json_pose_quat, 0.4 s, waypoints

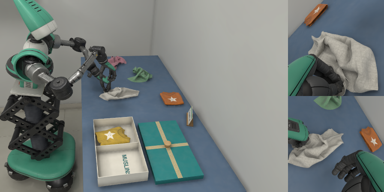R 480 -178 206, -20 -12 -97, 85 48 -23, 42, tips 15 18 124, 21 75 125, 4 75 125, -13 75 121, -28 78 109. L 490 -14 16, 2 -1 -100, -96 26 -3, 0, tips 16 -49 124, 22 -55 126, 6 -48 125, -12 -46 122, -28 -49 109. Base. Camera 384 -1653 990, 20 83 -52, 98 -20 7
{"right": {"position": [0.480, -0.178, 0.206], "rotation": [0.059, -0.501, -0.858, 0.102], "gripper": 0.042, "thumb": [0.015, 0.018, 0.124], "index": [0.021, 0.075, 0.125], "middle": [0.004, 0.075, 0.125], "ring": [-0.013, 0.075, 0.121], "little": [-0.028, 0.078, 0.109]}, "left": {"position": [0.490, -0.014, 0.016], "rotation": [0.007, -0.607, 0.795, -0.012], "gripper": 0.000, "thumb": [0.016, -0.049, 0.124], "index": [0.022, -0.055, 0.126], "middle": [0.006, -0.048, 0.125], "ring": [-0.012, -0.046, 0.122], "little": [-0.028, -0.049, 0.109]}, "base": [0.000, 0.000, 0.000]}

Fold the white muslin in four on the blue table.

{"right": {"position": [0.480, -0.178, 0.205], "thumb": [0.015, 0.018, 0.125], "index": [0.021, 0.075, 0.126]}, "left": {"position": [0.490, -0.013, 0.018], "rotation": [0.006, -0.607, 0.794, -0.009], "thumb": [0.021, -0.087, 0.100], "index": [0.019, -0.032, 0.115], "middle": [0.005, -0.037, 0.119]}}
